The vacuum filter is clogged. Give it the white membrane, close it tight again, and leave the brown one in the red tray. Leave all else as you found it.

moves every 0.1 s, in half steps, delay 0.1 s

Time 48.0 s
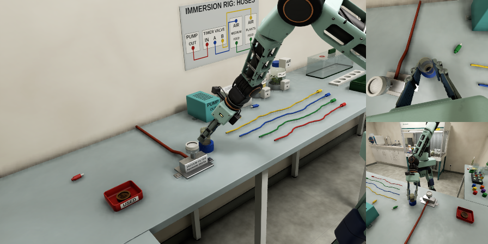C526 R507634503448578534555500583037e563515423

R498418496
R494406486e566438489
R490402475e562446475
R481410456500494500500
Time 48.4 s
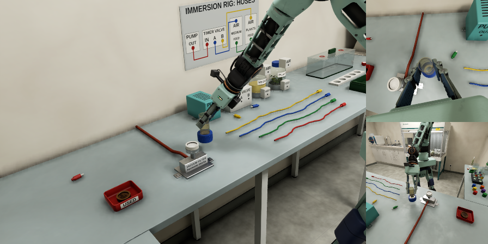C526 R507617502448578534555500583037e576502422

R474428439500490500500
R466458421500484500500
R461482409500478500500
R463498413500478500500
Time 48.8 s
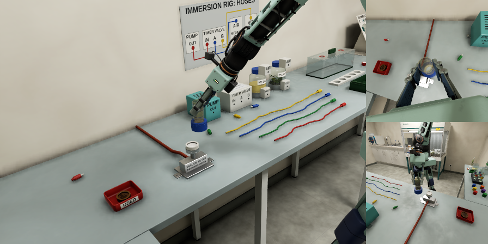C526 R502602489446578530549500587037e585495414

R469504429500480500500
R481514459500488500500
R493520483
R500516497
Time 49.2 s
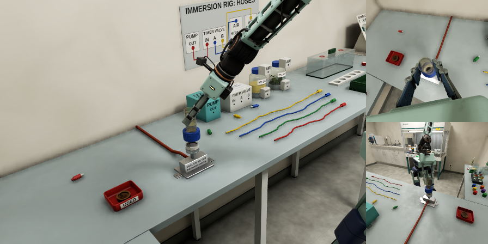C526 R495603474442578523537500593037e587494411

hold
hold
hold
hold
R500508500
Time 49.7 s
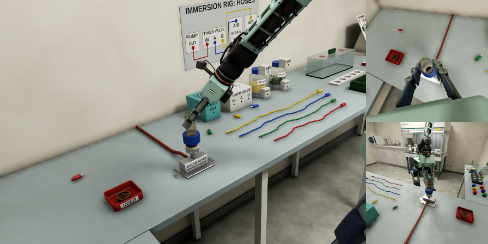C526 R495605473442578523537500593037e586494412

R500518500
R500522500
R501520501
R501518499
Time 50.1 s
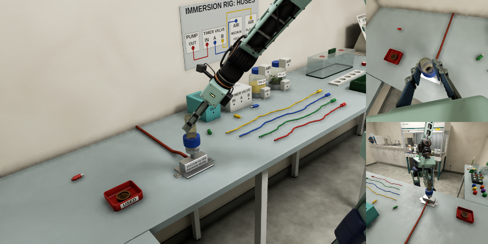C526 R495608474442578523537500593037e585495413

R500518500
R500518500
R500516500
R500508500
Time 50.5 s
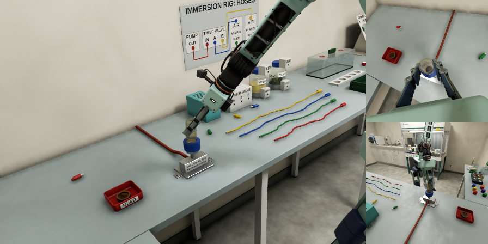C526 R495612473442578523537500593037e583496414

hold
hold
R501504501
R501504501499500499540
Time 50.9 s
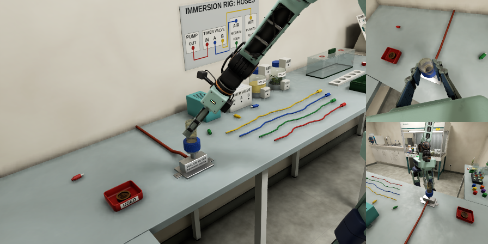C526 R495612473442578523537500593037e582497414

R500502500499500499540
R500500500500500500540
R500498500
hold
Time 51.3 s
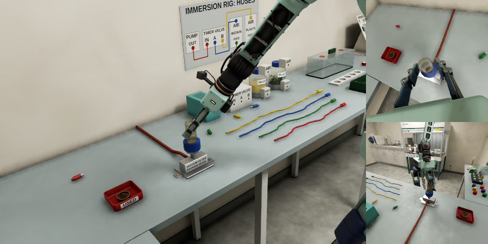C526 R495613473442578523536500593060e582497415

hold
hold
R500500500501506501500
R500500500501514501500
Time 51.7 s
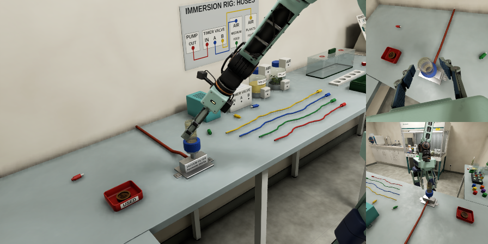C526 R495613473442578523536500593078e582497415

R499498499502524504500
R499498499502532504500
R501500499503536503500
R501502499503534503500
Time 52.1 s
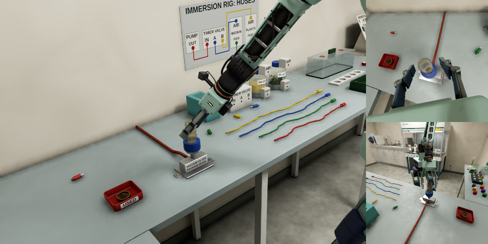C526 R495612473445577533552500586078e582497410

R503512497498524496500
R500506500494512492500
R498494509493506493500
R497496500491504492500
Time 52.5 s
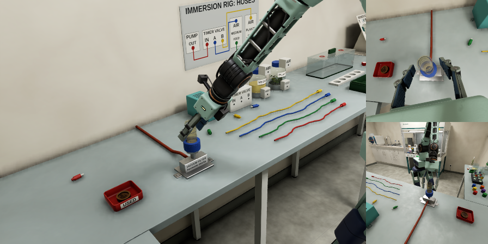C526 R495614473454578542567499575078e582497413

R497506497488504486500
R497512503481502480500
R499516501475500474500
R499516499473498473500
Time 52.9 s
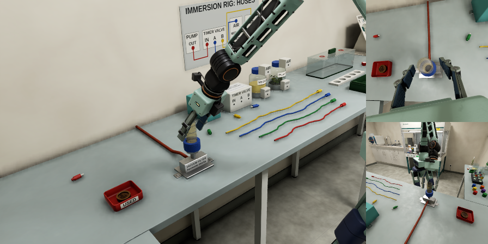C526 R495615473464586536569499572078e585497429

R497516497475494474500
R499516499477490474500
R500516500482482478500
R499514499485474481500
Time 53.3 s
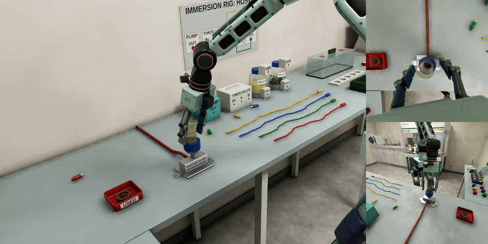C526 R495618473481597517566499575078e581505445

R500514500489470482500
R499514501491468483500
R499514501491470486500
R500512500492476488500
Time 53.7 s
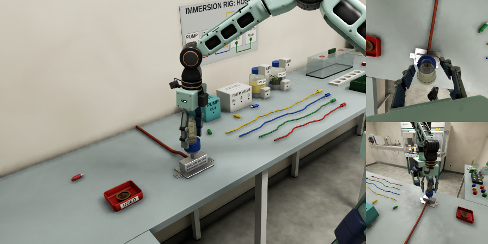C526 R494621473493600505548499588078e577514453

R501516501495482490500
R499522499497490494500
R500518500
R500508500
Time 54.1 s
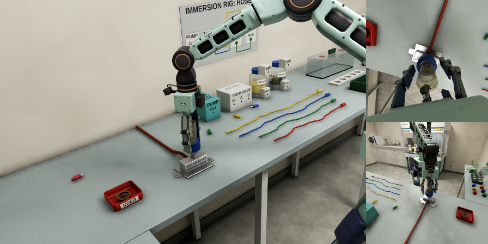C526 R494625473500600500536500593078e574520456

hold
hold
hold
hold
R499504501500500500496
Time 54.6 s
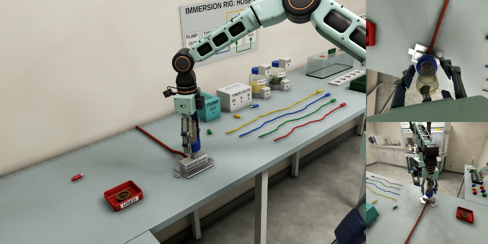C526 R494626473500600500536500593078e573521456

R499506501500500500470
R500506500
hold
hold
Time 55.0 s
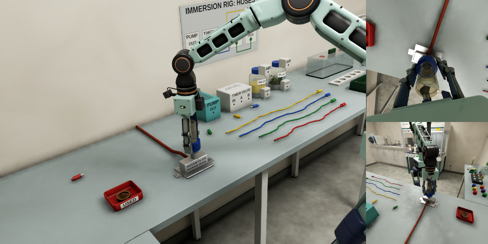C526 R494627473500600500536500593056e573521457

R501500501
hold
hold
R501500501500500500490
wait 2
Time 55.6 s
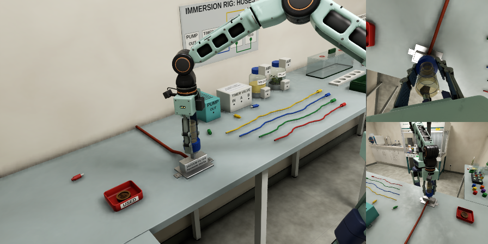C526 R494627473500600500536500593056e573521457

hold
hold
R501500501500524500500
R501500501500552500500
R501500501500580500500
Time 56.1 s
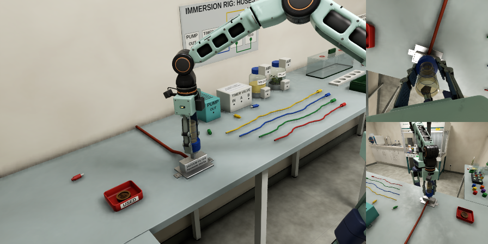C526 R494627473500600500542500591055e573521456

R501502501500602500500
R501502501500614500500
R501502501499618499500
R501502501499616499500
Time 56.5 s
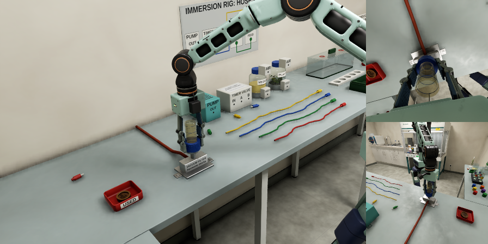C526 R494627473499600500591500541055e571519451

R501502501501614499500
R501502501501616499500
R501502501500616497500
R501502501500616497500
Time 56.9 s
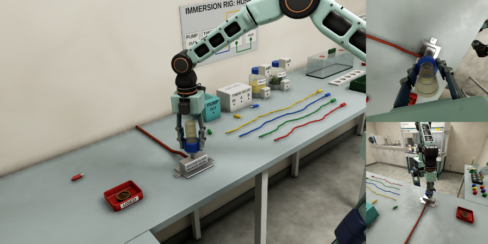C526 R494627473499600500590501457055e568518445

R501502501500616497500
R501502501499614499500
R501502501499614499500
R501502501499614499500
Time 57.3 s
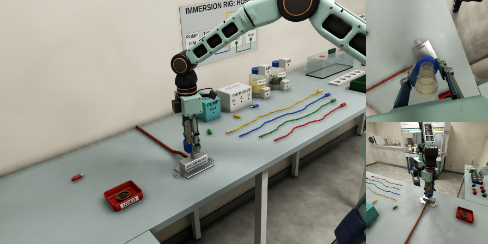C526 R494627473499600500524501403055e566518439

R501502501499614499500
R503502500499616499500
R503502500499614499500
R503502500499614499500
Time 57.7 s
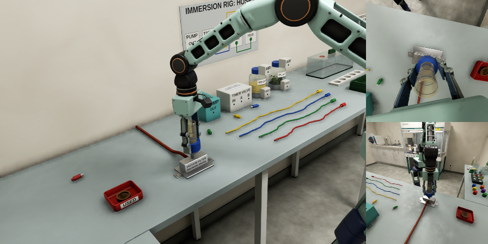C526 R494627473500600501442500419055e563518433

R503502500500614500500
R503502500500614500500
R503502500500614500500
R503502500500614500500
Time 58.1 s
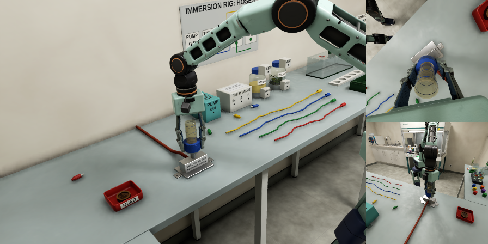C526 R494627473500600500400500492055e560520427

R503502500500616500500
R503502500500616500500
R503502500499616499500
R503502500499614499500
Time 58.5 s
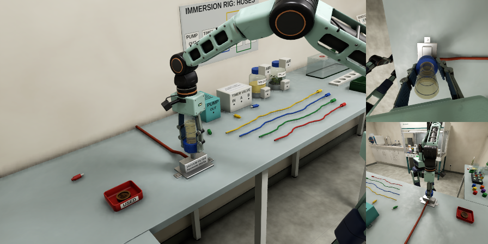C526 R494627473500600500430500571055e557522422

R503502500500614497500
R503500500500614497500
R503500500499610499500
R503500500499590499500
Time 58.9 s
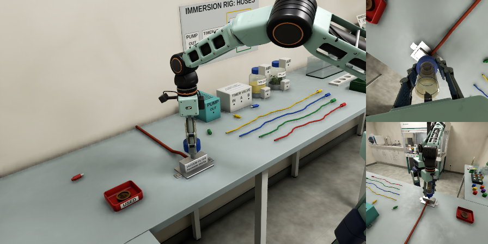C526 R494627473499600500509500600055e554526417

R501500501499564499517
R501500501499534499500
hold
hold
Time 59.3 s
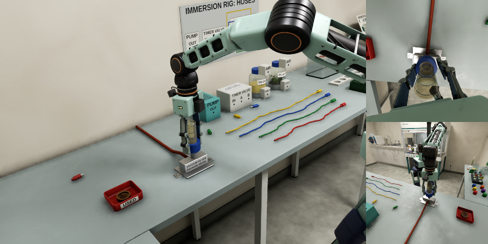C526 R494627474500600500557500582067e553528414

hold
R501500499500500500500
hold
R500500500
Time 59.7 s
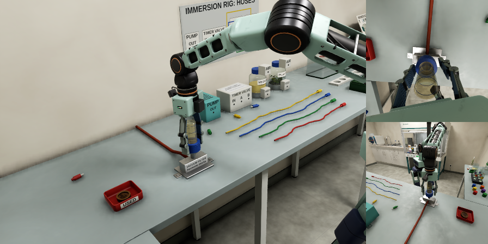C526 R494627473500600500557500582073e553528414

hold
R500500500500496500500
R500500500500476500500
R500500500500450500500
R500500500500420500500
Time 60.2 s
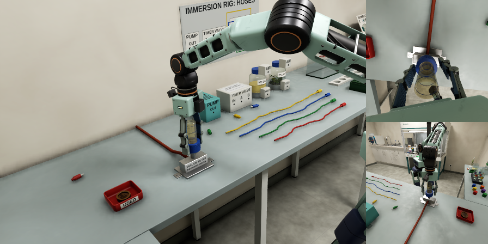C526 R494627473500600500551500586073e553528415

R500500500500398500500
R500500500499386501500
R500500500499386501500
R500500500500386500500
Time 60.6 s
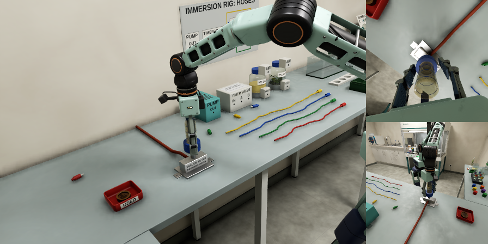C526 R494627473500600500481500598073e555525419

R499500499500388500500e511490518
R500500500499386501500
R500500500499384501500
R500500500500386500500
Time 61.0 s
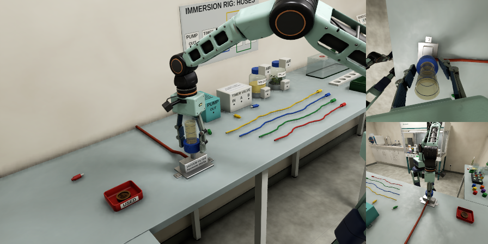C526 R494627473500600500413500549073e558522424

R500500500500386500500
R500498500499386501500
R500500500499386501500
R500500500500384500500
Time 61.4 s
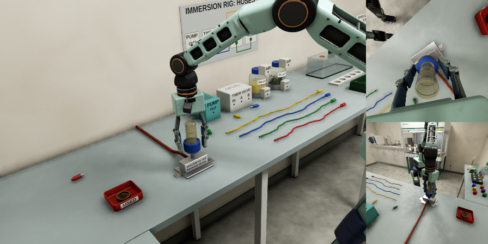C526 R494627473500600500406500465073e561519430

R500500500500386500500
R500500500500386500500
R500500500500384500500
R500500500499384501500
